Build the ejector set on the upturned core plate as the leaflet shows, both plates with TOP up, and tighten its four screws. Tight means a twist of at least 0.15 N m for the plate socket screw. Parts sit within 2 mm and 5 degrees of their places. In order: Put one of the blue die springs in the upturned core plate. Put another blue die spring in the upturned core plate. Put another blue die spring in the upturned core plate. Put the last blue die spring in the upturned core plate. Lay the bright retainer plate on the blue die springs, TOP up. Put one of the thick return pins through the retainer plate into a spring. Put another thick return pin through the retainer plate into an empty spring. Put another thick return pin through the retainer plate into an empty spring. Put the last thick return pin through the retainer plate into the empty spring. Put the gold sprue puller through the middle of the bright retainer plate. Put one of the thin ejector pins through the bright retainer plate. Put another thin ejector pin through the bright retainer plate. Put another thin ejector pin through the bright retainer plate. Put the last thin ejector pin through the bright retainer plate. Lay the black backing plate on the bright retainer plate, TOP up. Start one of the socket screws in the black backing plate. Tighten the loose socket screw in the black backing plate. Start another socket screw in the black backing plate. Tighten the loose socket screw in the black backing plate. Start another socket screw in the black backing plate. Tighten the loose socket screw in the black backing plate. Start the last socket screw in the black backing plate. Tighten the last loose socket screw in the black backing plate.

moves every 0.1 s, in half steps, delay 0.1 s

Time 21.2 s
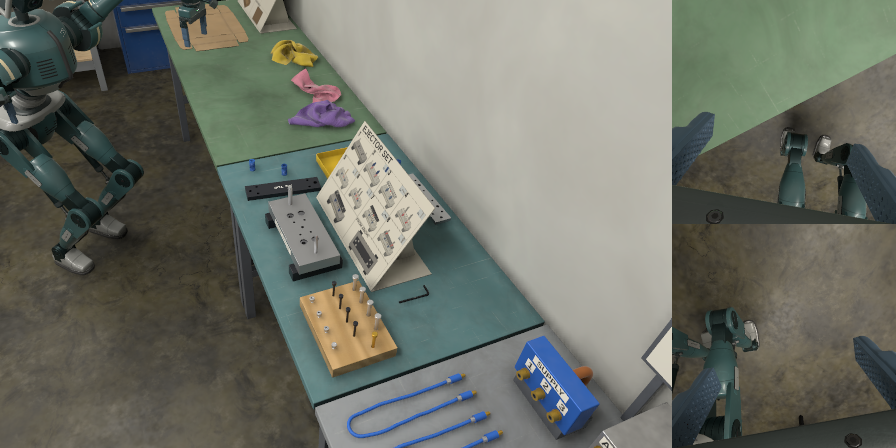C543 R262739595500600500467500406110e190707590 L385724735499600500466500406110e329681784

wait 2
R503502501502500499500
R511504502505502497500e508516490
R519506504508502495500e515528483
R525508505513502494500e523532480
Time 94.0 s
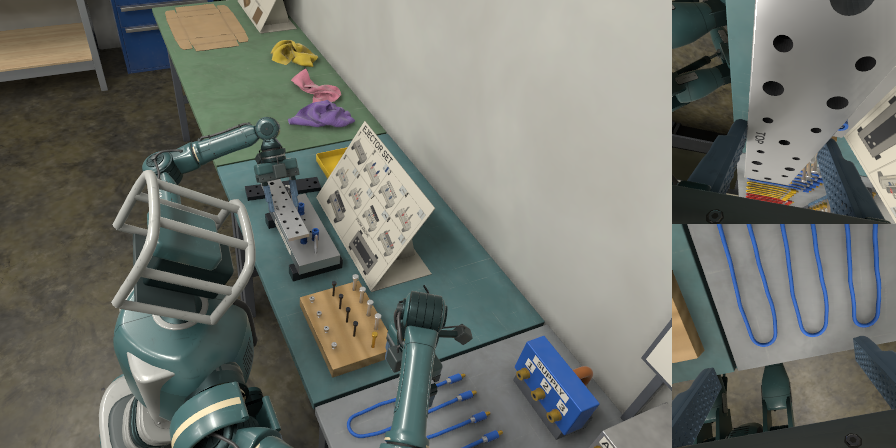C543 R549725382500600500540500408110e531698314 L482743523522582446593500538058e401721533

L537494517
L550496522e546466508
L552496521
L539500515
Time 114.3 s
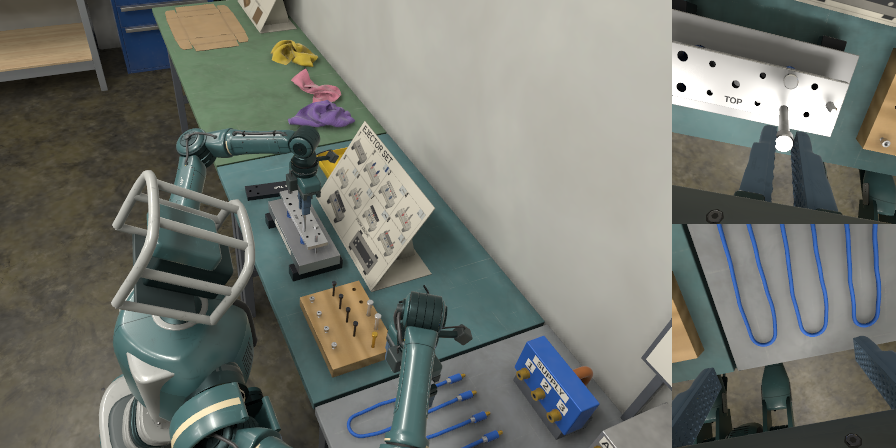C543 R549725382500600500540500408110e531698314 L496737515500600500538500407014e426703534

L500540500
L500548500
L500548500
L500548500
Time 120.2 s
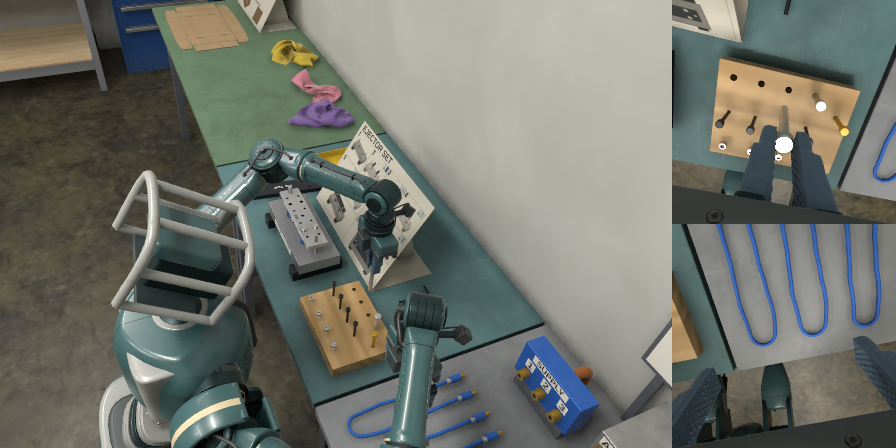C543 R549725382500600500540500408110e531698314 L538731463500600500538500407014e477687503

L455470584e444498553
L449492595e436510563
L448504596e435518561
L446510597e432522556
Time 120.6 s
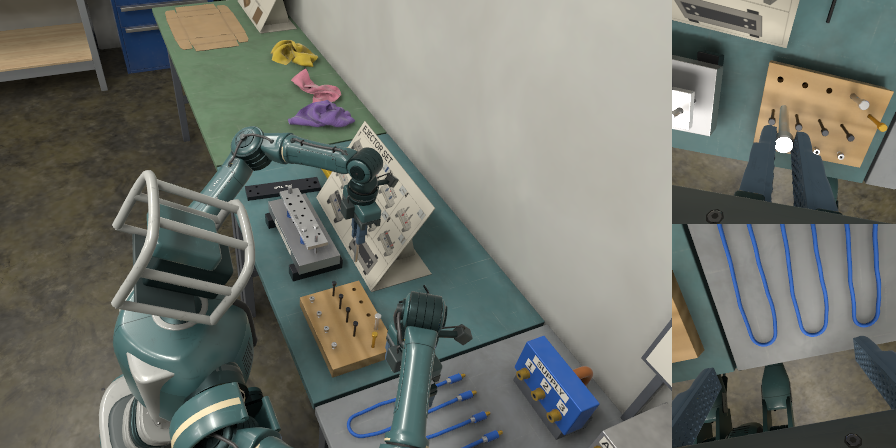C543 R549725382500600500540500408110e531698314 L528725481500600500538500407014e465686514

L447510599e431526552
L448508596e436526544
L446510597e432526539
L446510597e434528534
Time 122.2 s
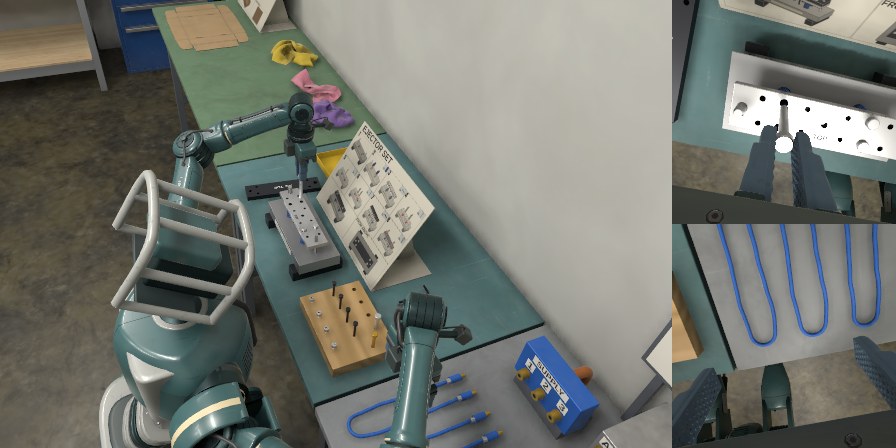C543 R549725382500600500540500408110e531698314 L492732545500600500538500407014e424705534

hold
L501508502
L501518502
L501518502
L501514502
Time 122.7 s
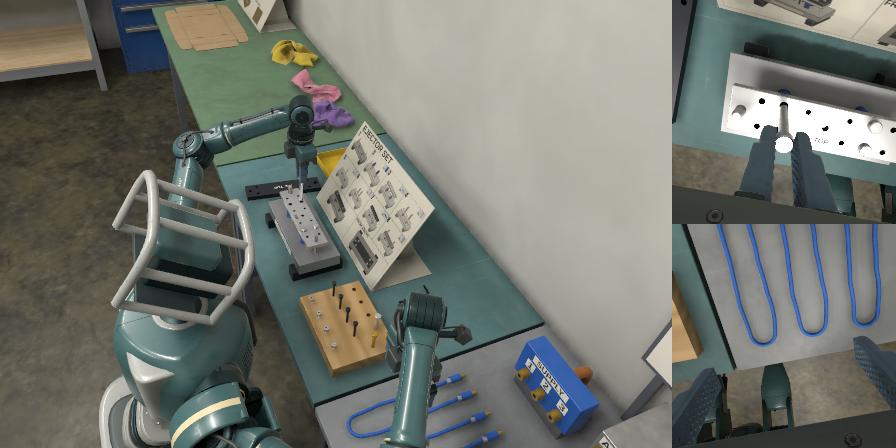C543 R549725382500600500540500408110e531698314 L492734545499600500538500407014e423705535

L500510500
L500510500
hold
hold
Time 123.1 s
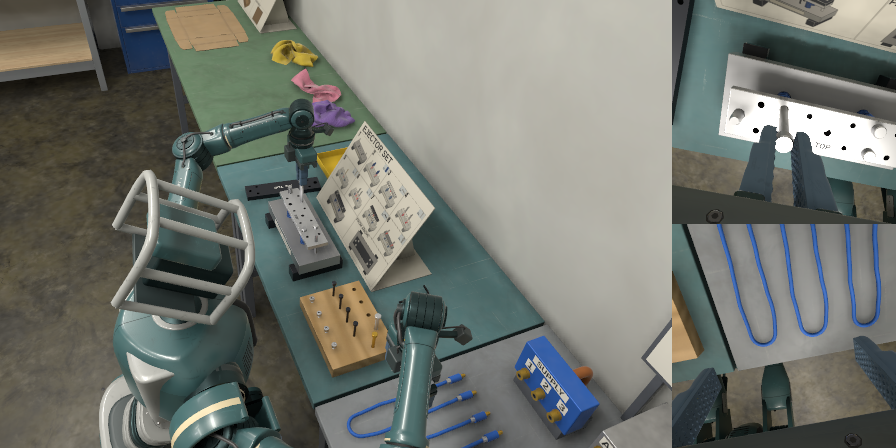C543 R549725382500600500540500408110e531698314 L493737545500600500538500407014e423706535

hold
L500518500
L500538500
L500550500
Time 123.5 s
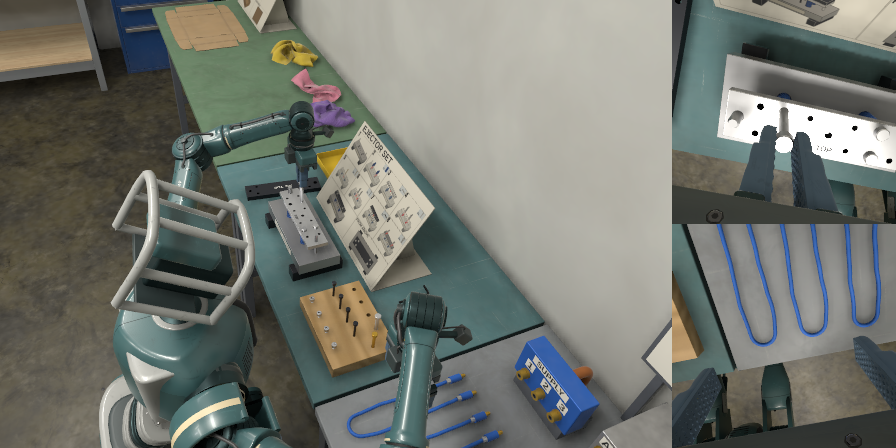C543 R549725382500600500540500408110e531698314 L493739545499600500538500407014e422707535

L500550500
L500548500
L500544500
L500534500
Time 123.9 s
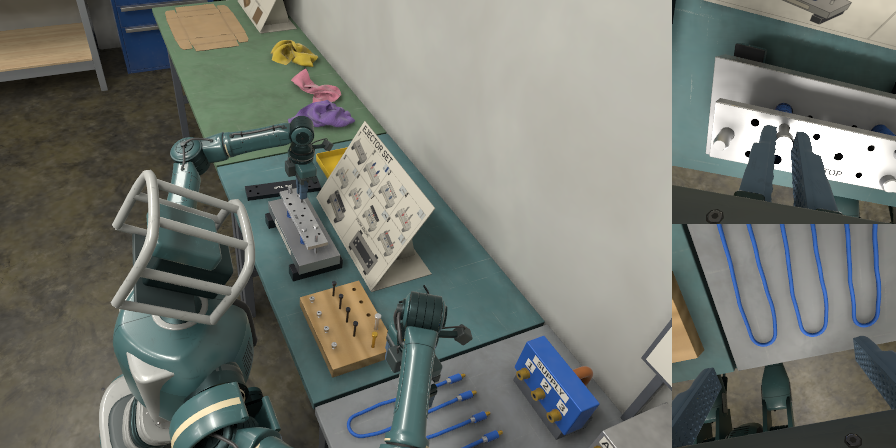C543 R549725382500600500540500408110e531698314 L493750545500600500538500407014e420711536

L500522500
L500510500
hold
hold
L500502500500500500510
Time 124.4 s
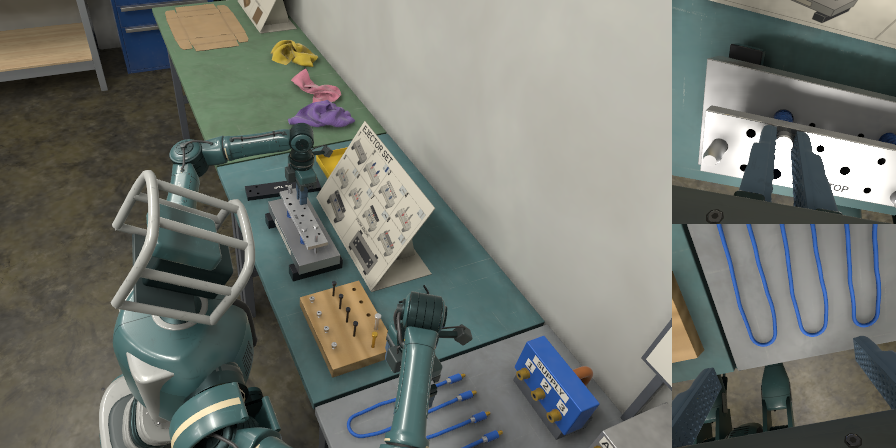C543 R549725382500600500540500408110e531698314 L493754545500600500538500407014e420713536

L500502500500500500507
hold
hold
L500486500
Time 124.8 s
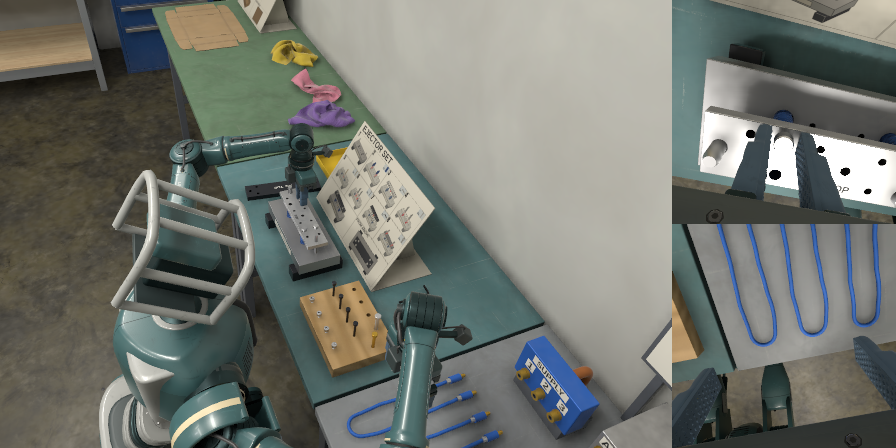C543 R549725382500600500540500408110e531698314 L493755545500600500538500407021e419713536

L501460497
L510450479500500500508
L525460450e526472495
L539480427
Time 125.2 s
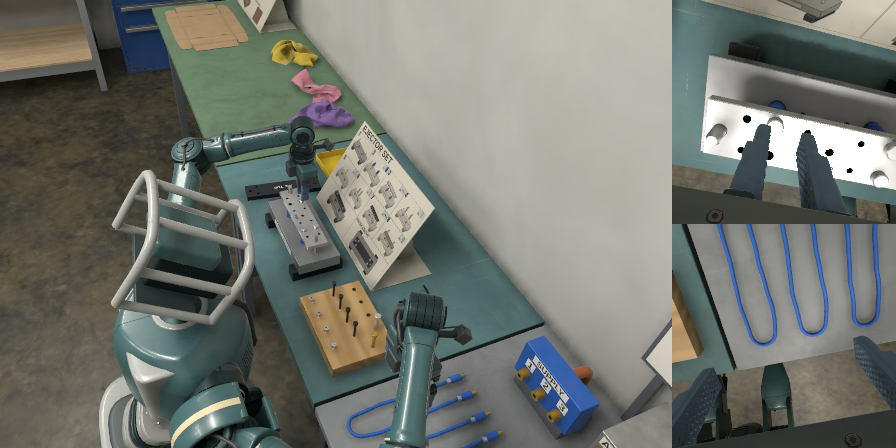C543 R549725382500600500540500408110e531698314 L494747542500600500538500407027e421711536

L544498414
L548512409
L549514406
L549514406e556478487
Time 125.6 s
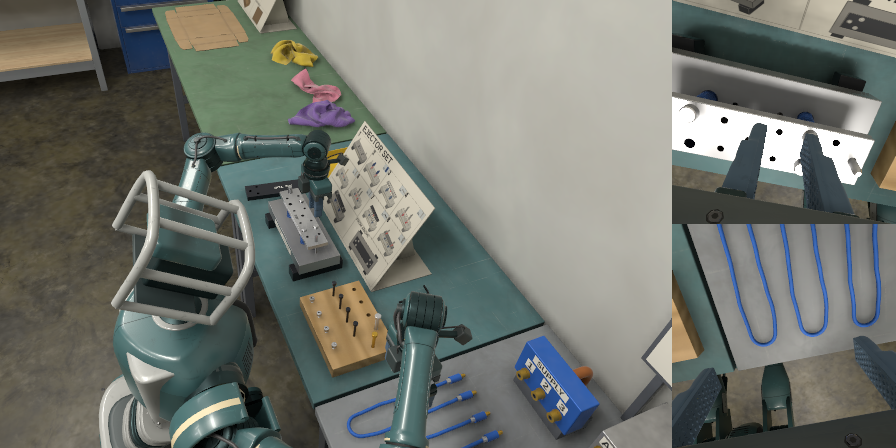C543 R549725382500600500540500408110e531698314 L504747523499600500538500407029e430706535

L548514409e558476484
L548512409e565480479
L547514407e570484476
L547512407e571484470
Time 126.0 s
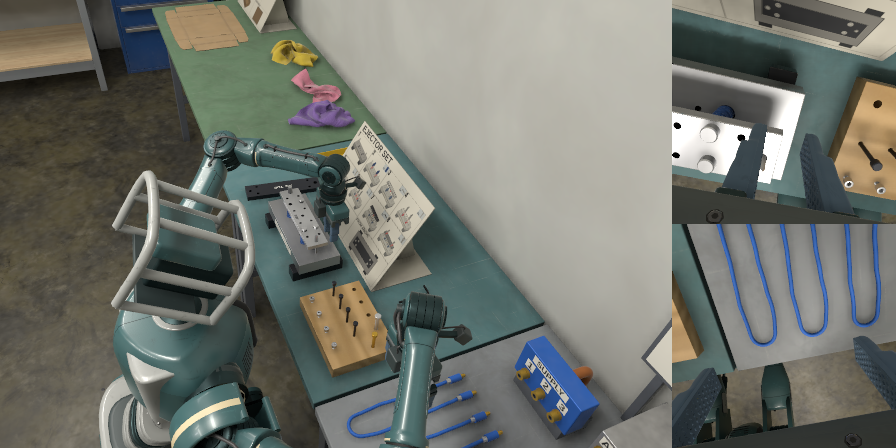C543 R549725382500600500540500408110e531698314 L515750503499600500538501407029e444702531

L547512407e573486465
L548512409e574490459
L550514408e575492454
L549514406e574494449
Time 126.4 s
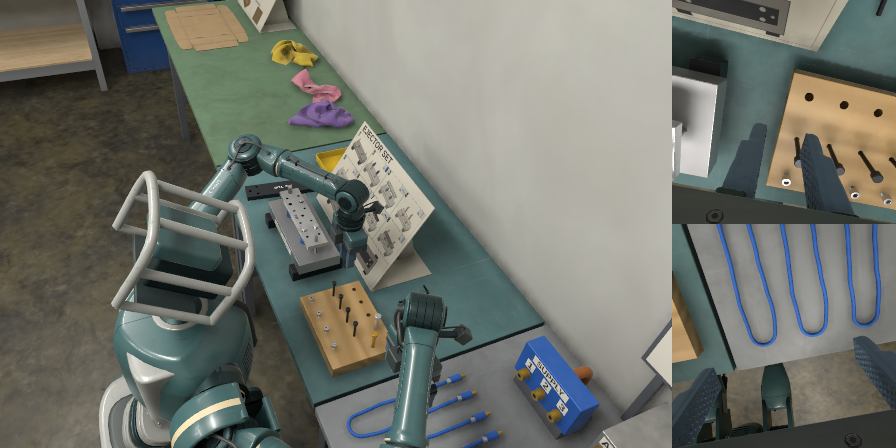C543 R549725382500600500540500408110e531698314 L527753480499600500538500407029e464698521

L547512407e571496444
L548512409e568498439
L550514408e566502433
L544512417e556502435
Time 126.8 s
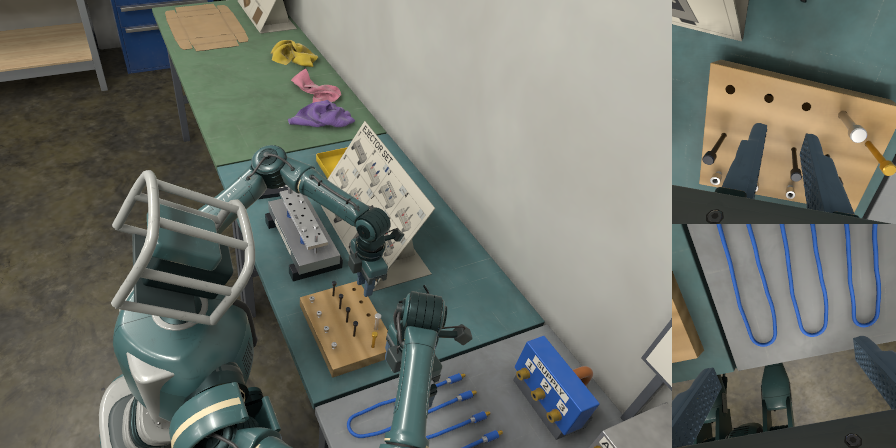C543 R549725382500600500540500408110e531698314 L538756460499600500538500407029e480698507

L535510429e544502443
L524506453
L511502481
hold
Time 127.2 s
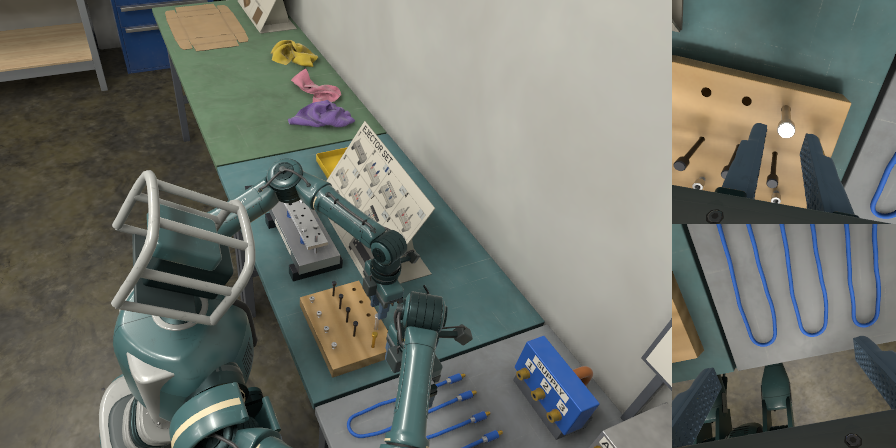C543 R549725382500600500540500408110e531698314 L543757449499600500538500407029e486698499

hold
L500500500
L500506500
L500518500
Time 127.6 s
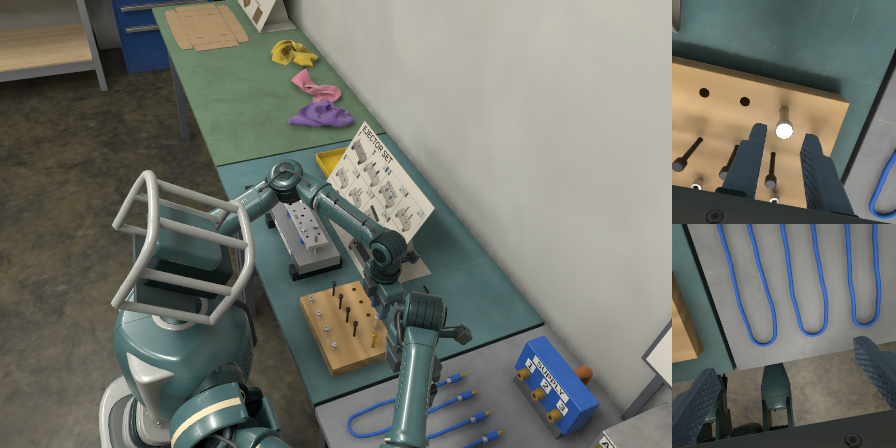C543 R549725382500600500540500408110e531698314 L543757449500600500538500407029e487698498

L501526502
L500526500
L500516500
L498508501
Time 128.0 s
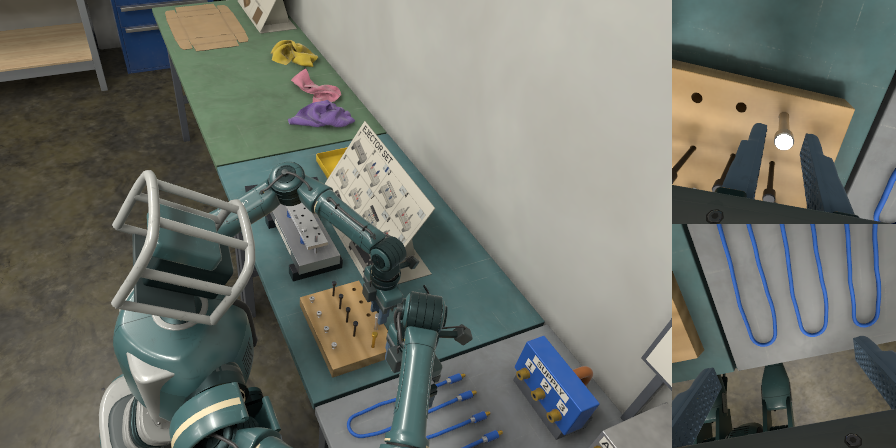C543 R549725382500600500540500408110e531698314 L543762449500600500538500407029e487700499

hold
L500500500
L500500500500500500471
hold
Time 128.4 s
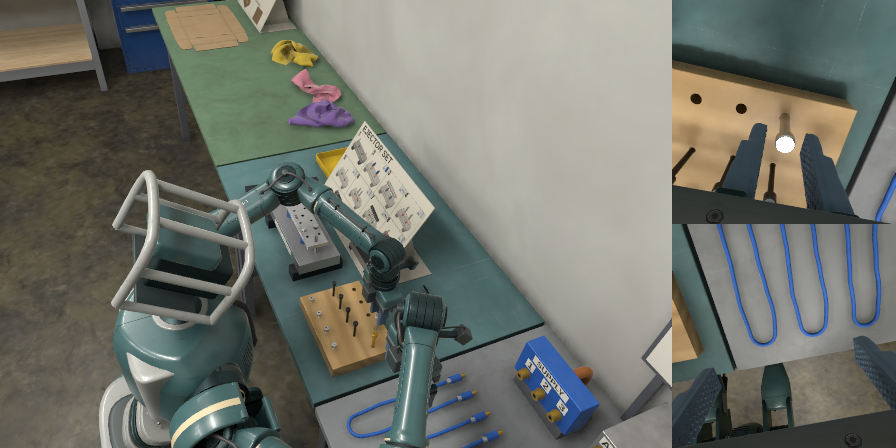C543 R549725382500600500540500408110e531698314 L543763450500600500538500407029e487701499

L500500500
hold
hold
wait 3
L500474500
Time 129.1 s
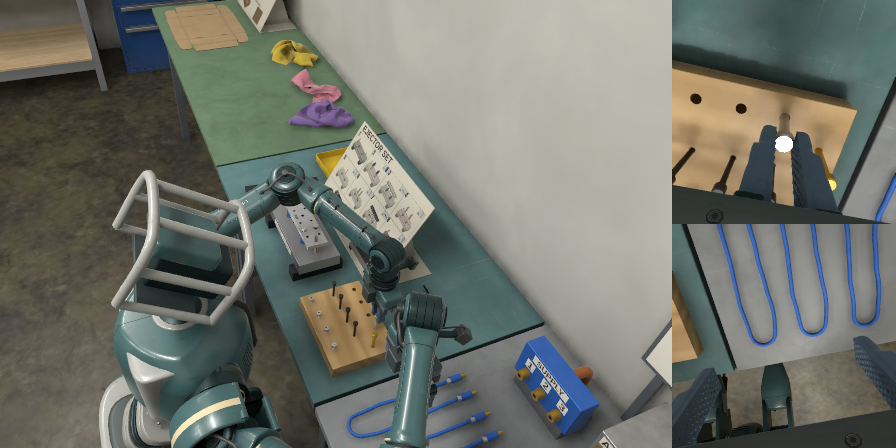C543 R549725382500600500540500408110e531698314 L543763450500600500538500407014e487701499

L499448503
L493434514
L484434530e473468517
L471444555e459472536
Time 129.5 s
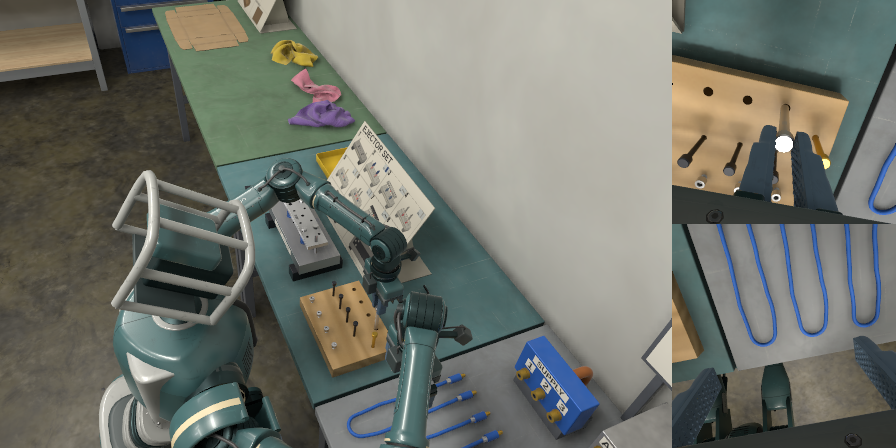C543 R549725382500600500540500408110e531698314 L543754451500600500538500407014e486697500

L460456574e447480554
L455464584
L454464587
L454464587
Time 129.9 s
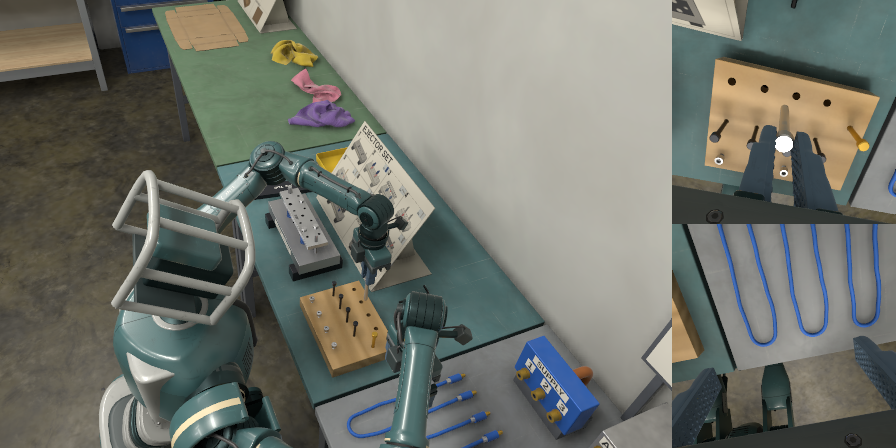C543 R549725382500600500540500408110e531698314 L535743466500600500538500407014e474693510

L454464587
L453468585e435500542
L450472585e432500539
L447476587e431508537
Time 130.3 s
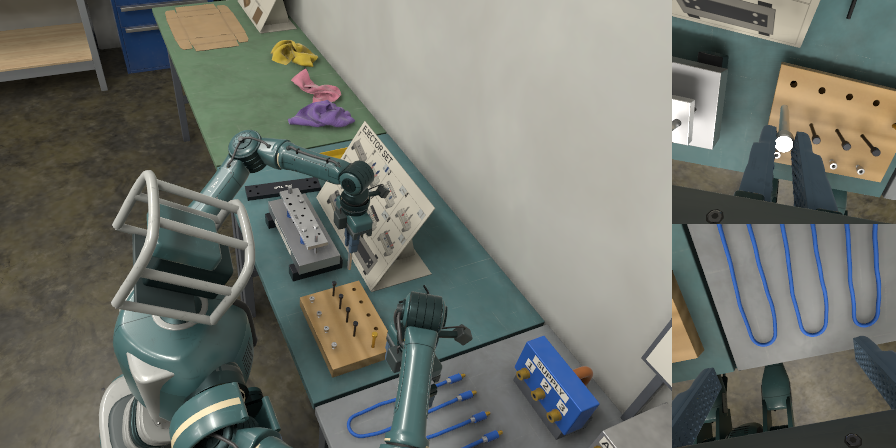C543 R549725382500600500540500408110e531698314 L523735487500600500538500407014e456693523

L447480587e434514534
L446486585e433516529
L443490585e432518527
L443494585e434522524
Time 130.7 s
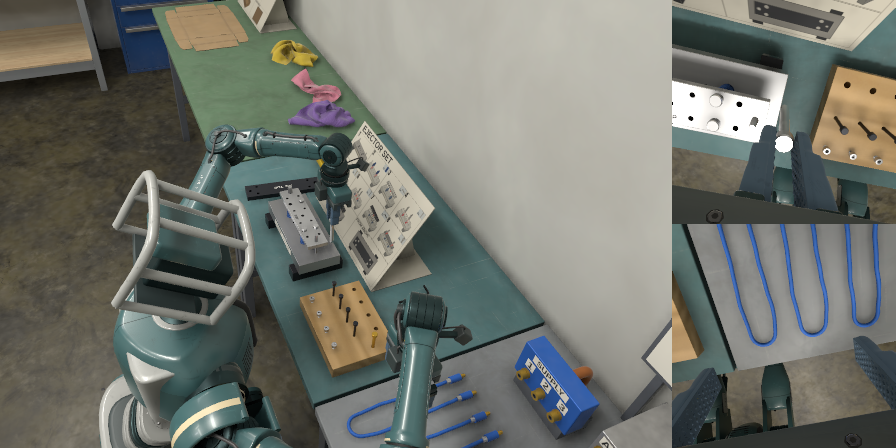C543 R549725382500600500540500408110e531698314 L513731503500600500538500407014e444696529

L441496586
L440502584
L439504582
L439504582
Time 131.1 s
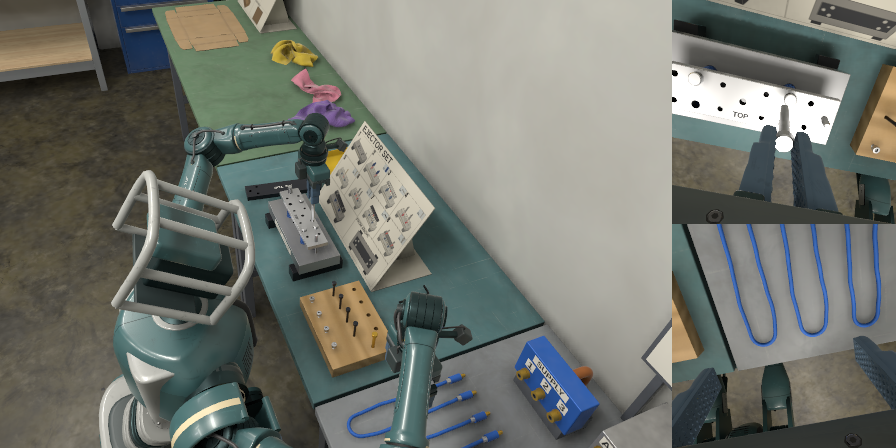C543 R549725382500600500540500408110e531698314 L500731522500600499538500407014e430702533

L441502579
L451502568
L463502550
L481502526
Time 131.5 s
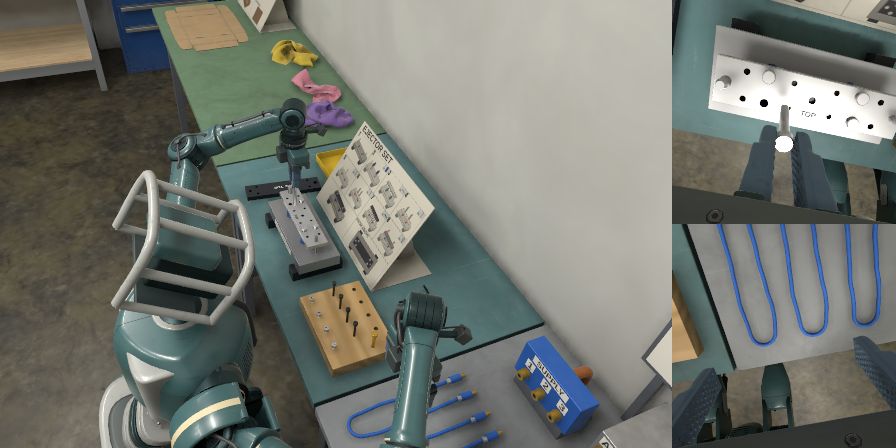C543 R549725382500600500540500408110e531698314 L487732538500600499538499407014e419708535

L495500508
hold
hold
L500510500
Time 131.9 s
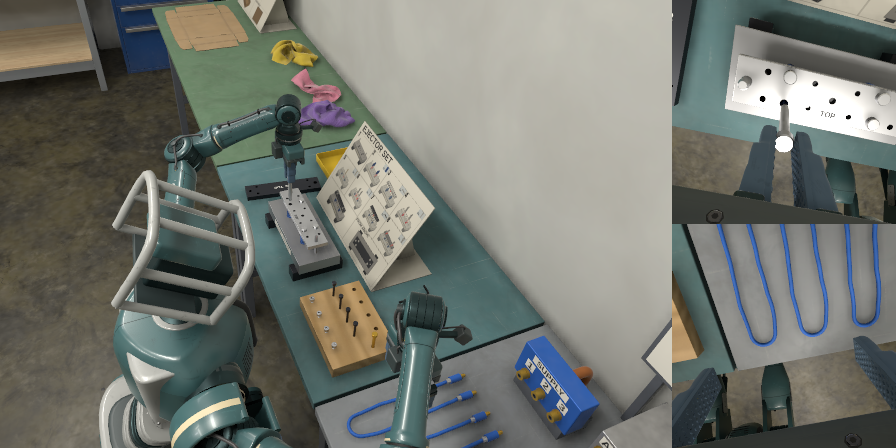C543 R549725382500600500540500408110e531698314 L484732542500600500538500407014e417709535

L501518502
L501518502e494498499
L500514500
L500510500501500502500
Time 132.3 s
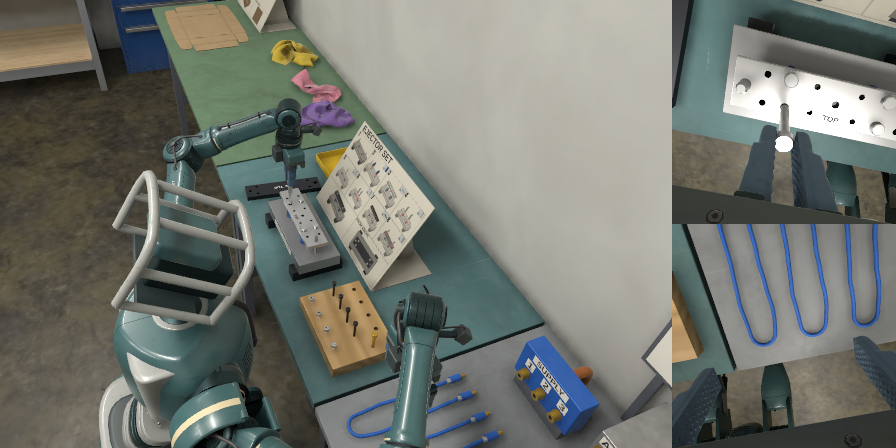C543 R549725382500600500540500408110e531698314 L485735542500600500538500407014e416709535

L500510500
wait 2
L500500500
hold
L500504500
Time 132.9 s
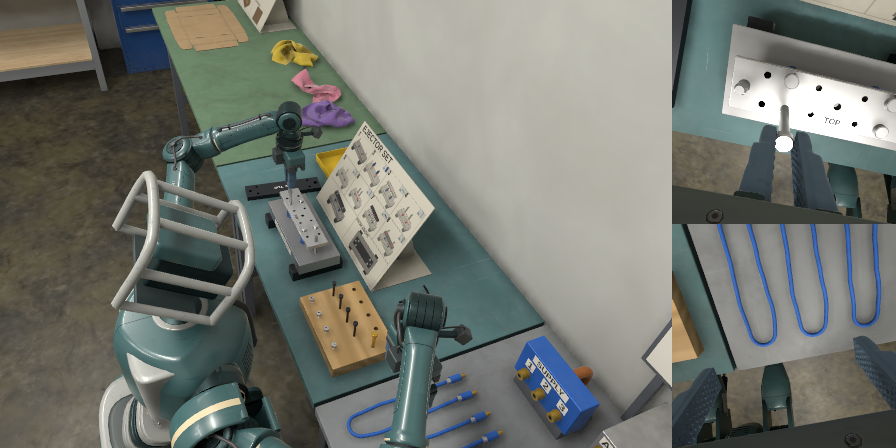C543 R549725382500600500540500408110e531698314 L485737542499600500538501407014e416710535

L500520500
L500536500
L500546500
L500550500
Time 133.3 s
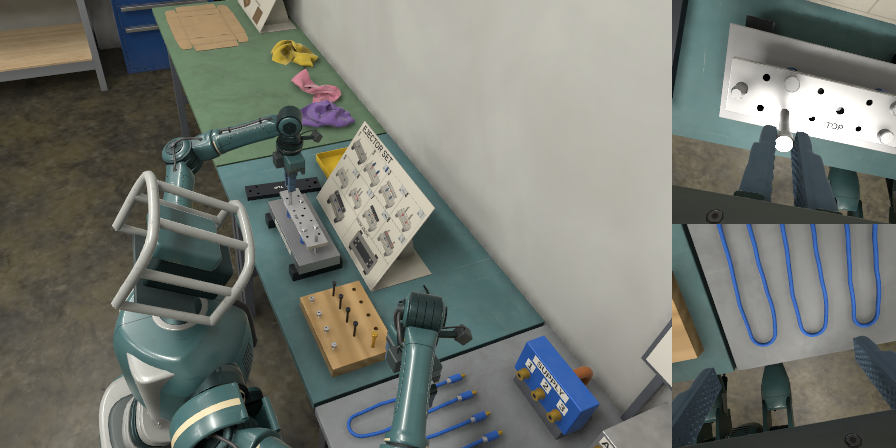C543 R549725382500600500540500408110e531698314 L485741542499600500538501407014e415711535

L500548500
L500544500
L500534500
L500524500
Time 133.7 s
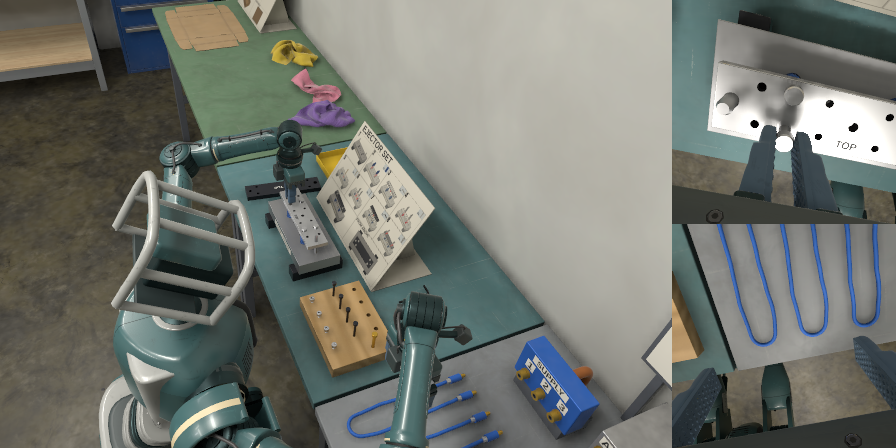C543 R549725382500600500540500408110e531698314 L484751542499600500538501407014e413715535

hold
hold
L500500500
hold
L500502500499500498510
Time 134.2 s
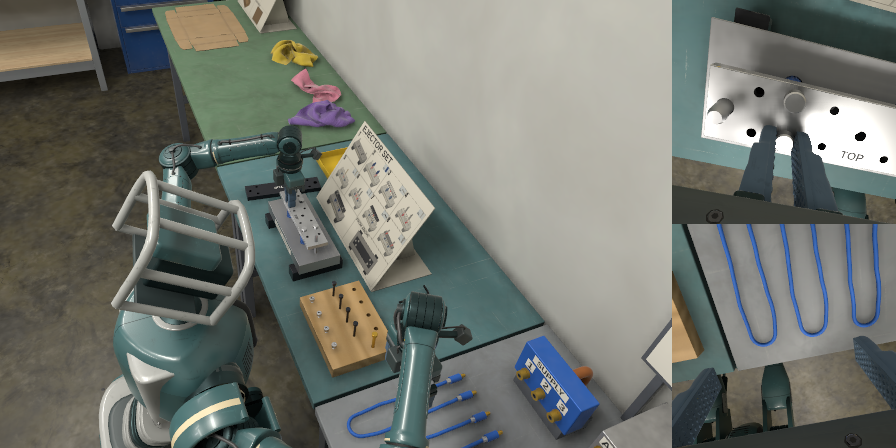C543 R549725382500600500540500408110e531698314 L484754542499600500538501407014e412716535

L500502500499500498506
L500496500500500500500
L502472499
L504448495
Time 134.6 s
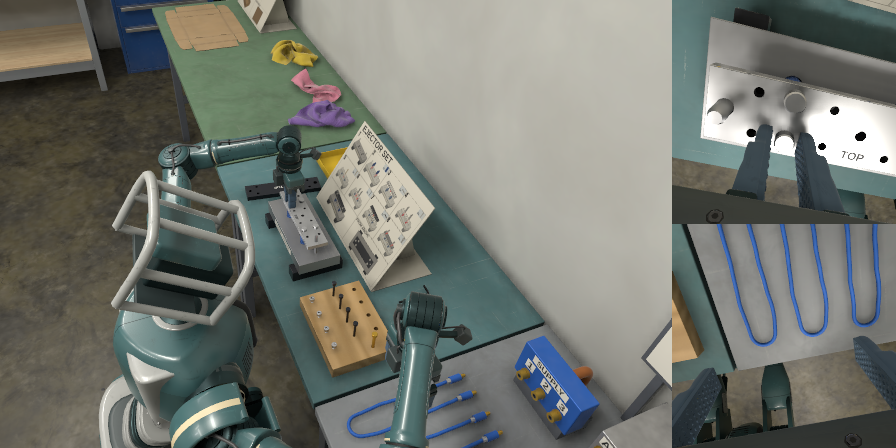C543 R549725382500600500540500408110e531698314 L484754542499600500538500407020e412716535

L513438475
L525444450500500500506
L537472428e537466498
L546498413
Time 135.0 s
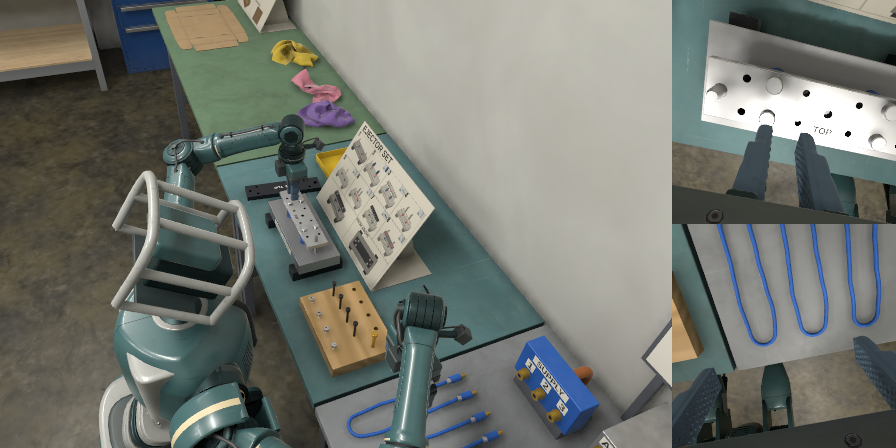C543 R549725382500600500540500408110e531698314 L487743537499600500538500407022e417712535

L547512407
L549516404
L551516405
L551516405e567472485
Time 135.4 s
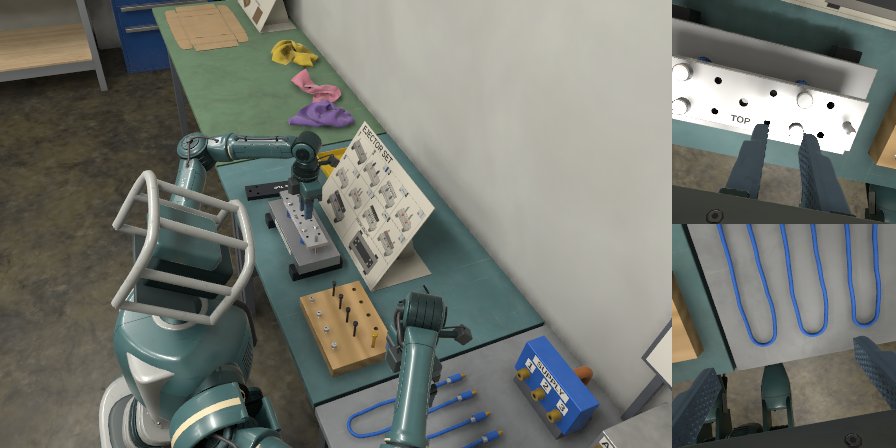C543 R549725382500600500540500408110e531698314 L498744517499600500538501408026e428706535

L549516406
L549516406
L549516406
L549516404
